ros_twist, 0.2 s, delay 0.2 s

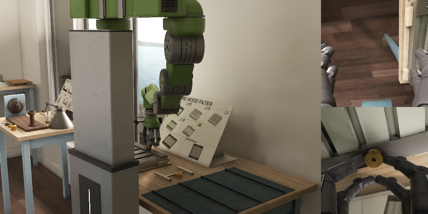R 347 290 57, 1 0 -100, 32 95 0, 27, tips 18 -22 146, 18 21 146, -18 8 141, -18 -8 141. L 270 552 148, 0 0 -100, -23 -97 0, 126, tips 18 74 147, 18 -74 147, -18 -74 147, -18 74 147. Base. Camera -861 -1152 626, 65 74 -20, 75 -66 0

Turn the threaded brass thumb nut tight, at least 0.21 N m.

right_twist: {linear: {x: -0.015, y: 0.034, z: -0.003}, angular: {x: -0.01, y: 0.01, z: 2.13}}
right_gripper: {position: 0.032}
right_thumb: {thumb_x: 0.000, thumb_y: 0.007, thumb_z: 0.001}
right_index: {index_x: 0.000, index_y: 0.000, index_z: 0.000}
right_middle: {middle_x: 0.000, middle_y: 0.046, middle_z: 0.020}
right_ring: {ring_x: 0.000, ring_y: -0.051, ring_z: 0.020}
left_twist: {linear: {x: 0.000, y: 0.002, z: -0.001}, angular: {x: 0.00, y: 0.00, z: 0.00}}
left_gripper: {position: 0.126}
left_thumb: {thumb_x: 0.000, thumb_y: 0.000, thumb_z: 0.000}
left_index: {index_x: 0.000, index_y: 0.000, index_z: 0.000}
left_middle: {middle_x: 0.000, middle_y: 0.000, middle_z: 0.000}
left_ring: {ring_x: 0.000, ring_y: 0.000, ring_z: 0.000}
cmd_vel: {linear: {x: 0.000, y: 0.000}, angular: {z: 0.00}}
